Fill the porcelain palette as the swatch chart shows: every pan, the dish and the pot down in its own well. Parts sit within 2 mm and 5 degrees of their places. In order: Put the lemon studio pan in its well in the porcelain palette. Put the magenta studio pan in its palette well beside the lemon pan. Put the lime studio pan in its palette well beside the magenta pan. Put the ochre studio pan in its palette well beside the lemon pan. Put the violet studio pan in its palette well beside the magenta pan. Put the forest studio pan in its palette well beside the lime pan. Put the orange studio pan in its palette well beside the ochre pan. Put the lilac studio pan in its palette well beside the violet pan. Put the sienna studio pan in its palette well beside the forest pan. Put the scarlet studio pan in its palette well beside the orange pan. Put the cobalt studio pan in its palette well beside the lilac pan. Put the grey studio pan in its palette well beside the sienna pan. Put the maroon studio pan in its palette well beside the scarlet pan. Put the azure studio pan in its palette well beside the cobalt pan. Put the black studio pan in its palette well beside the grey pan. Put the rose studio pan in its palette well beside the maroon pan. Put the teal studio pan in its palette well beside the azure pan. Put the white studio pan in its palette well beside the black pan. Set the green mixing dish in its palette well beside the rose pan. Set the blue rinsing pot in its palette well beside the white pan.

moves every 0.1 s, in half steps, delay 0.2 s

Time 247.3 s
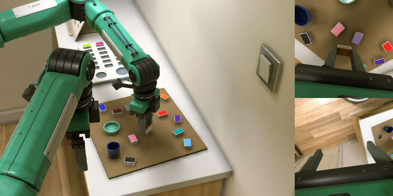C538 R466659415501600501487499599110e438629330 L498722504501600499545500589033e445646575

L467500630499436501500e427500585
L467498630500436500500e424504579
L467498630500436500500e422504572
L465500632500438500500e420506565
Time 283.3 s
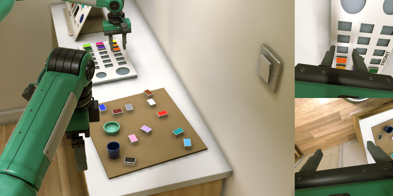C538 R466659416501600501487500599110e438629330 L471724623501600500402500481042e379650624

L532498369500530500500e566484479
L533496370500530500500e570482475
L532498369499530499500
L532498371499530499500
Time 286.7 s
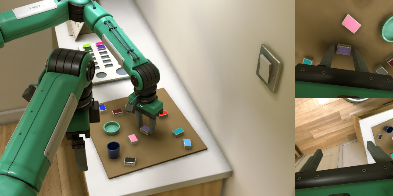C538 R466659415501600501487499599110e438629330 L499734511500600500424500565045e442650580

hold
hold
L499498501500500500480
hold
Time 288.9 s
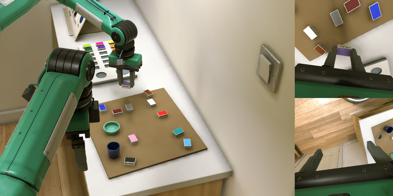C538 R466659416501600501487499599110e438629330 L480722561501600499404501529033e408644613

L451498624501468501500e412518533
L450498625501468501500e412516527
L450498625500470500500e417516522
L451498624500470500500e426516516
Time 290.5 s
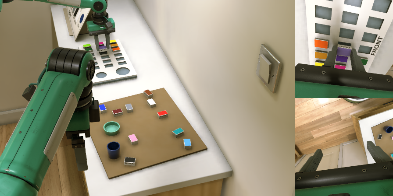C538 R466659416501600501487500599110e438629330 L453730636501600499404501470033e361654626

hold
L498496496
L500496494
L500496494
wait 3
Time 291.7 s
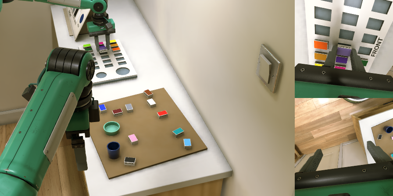C538 R466659416501600501487500599110e438629330 L453731635501600499404500471033e362654626

L497506497
L499508499
L499508499
hold
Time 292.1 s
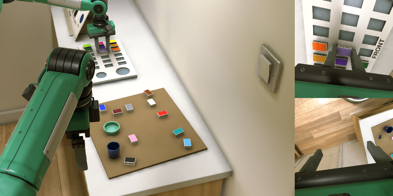C538 R466659416501600501487500599110e438629330 L453733635501600499404501470033e362654626

hold
L499500499501500501510
L499500499501500501509
L499498499500500500500
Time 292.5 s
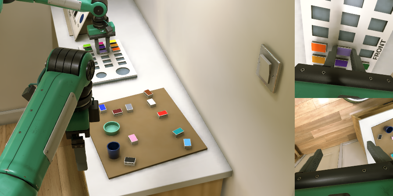C538 R466659416501600501487500599110e438629330 L453734635501600499404501470033e362654626

hold
hold
hold
L500484497
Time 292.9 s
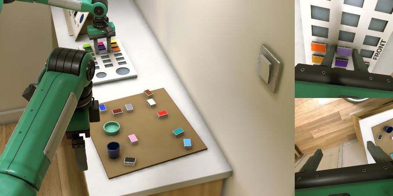C538 R466659416501600501487500599110e438629330 L453734635500600500404500470042e362654626

L501468496500502500500
L511458480500508500500
L525456458500516500500
L545464428500532500500e542484496
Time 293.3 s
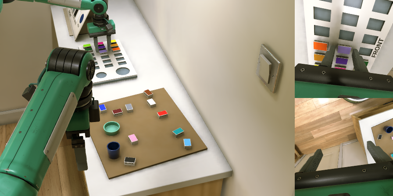C538 R466659416501600501487500599110e438629330 L453730635500600500404500471042e362654626

L559474407500546500503e563478493
L568486394500556500500e575478490
L571492391500558500500e589478484
L572496390500558500500
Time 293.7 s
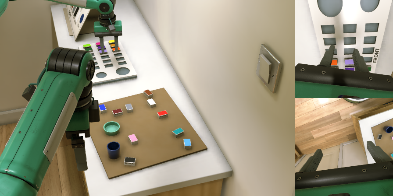C538 R466659416501600501487500599110e438629330 L463724619500600500400500497045e369651626

L569496393501558499500
L569498390500558497500
L568498391499558499500
L570498393500558500500e599488455
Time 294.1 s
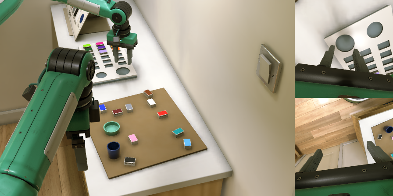C538 R466659416501600501487500599110e438629330 L478724597500600500408500539045e388648621

L568500397500554500500e594490451
L561502404499550499500e587496450
L551506419499542499500
L539512438500528497500
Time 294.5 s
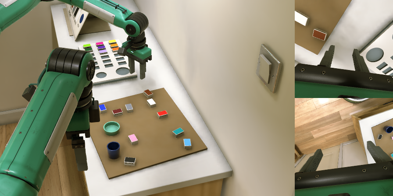C538 R466659416501600501487500599110e438629330 L493724574500600500431500572045e407646613

L529516451501516499500
L517520472
L507520490
L499512499
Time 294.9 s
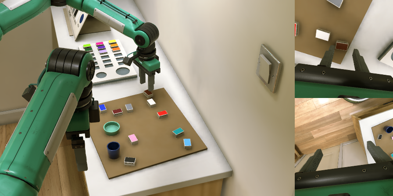C538 R466659416501600501487500599110e438629330 L501727562500600500446500584045e419647605

L497504500499500499500
hold
hold
hold
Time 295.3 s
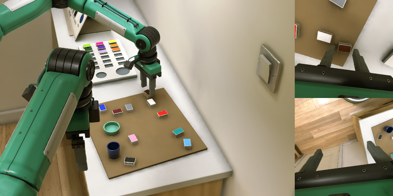C538 R466659416501600501487499599110e438629330 L501730561501600499446501584045e421648604

hold
L497498503
hold
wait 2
L497506500
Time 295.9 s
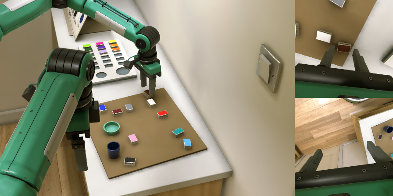C538 R466659416501600501487499599110e438629330 L501730562501600499446501584045e421648604

L499514501500498500500
L499518501
L500516500
L499514499
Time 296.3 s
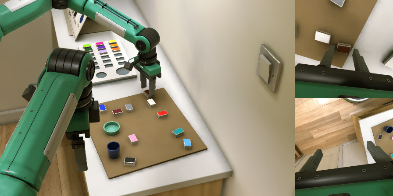C538 R466659416501600501487499599110e438629330 L501732562501600499445501584045e421649604

L499508499e510500493
L497504500
hold
hold
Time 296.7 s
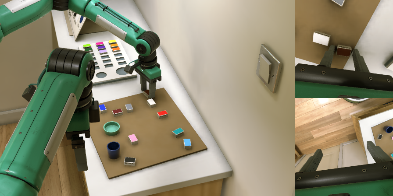C538 R466659416501600501487499599110e438629330 L501735562501600499445501583045e422650604

L499498499500500500480
hold
hold
hold
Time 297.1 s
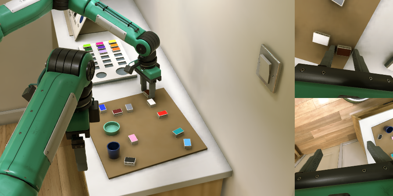C538 R466659416501600501487499599110e438629330 L501735562501600499445501583035e422650603

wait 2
L499482501
L496466504
L484448515500494500500
L467442532500486500500
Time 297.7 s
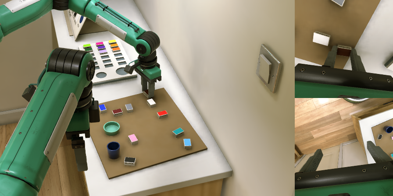C538 R466659416501600501487499599110e438629330 L501734562501600499445501583033e422650604

L443452559500470500500
L423468584500454500500e411490554
L409484598499446501500e400496555
L408492600499442501500e393506551
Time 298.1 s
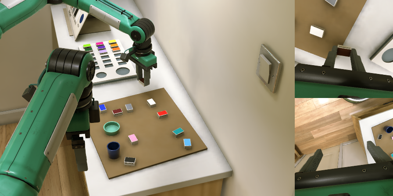C538 R466659415501600501487499599110e438629330 L495724569501600500436501577033e413646610

L405498603500440503500e391512544
L406500601501442501500e390518537
L406498598501444501500e392520528
L403500601500442500500e390522521
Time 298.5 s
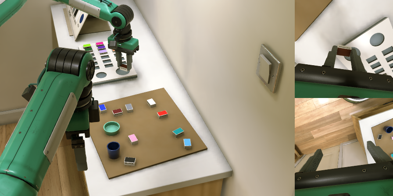C538 R465659416501600501487499599110e438629330 L474722592501600499408501540033e383648623

L405500600499442501500
L409500595499444501500
L417504587501450501500
L428510578501456501500
